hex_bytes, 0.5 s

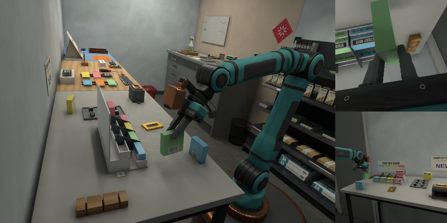R 51 318 600, -50 79 -35, 50 -6 -86, 24. Base. Camera 453, 4 38 93, 99 -11 0

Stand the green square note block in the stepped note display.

5F75E081BAAE7F0BC3D6D800800800
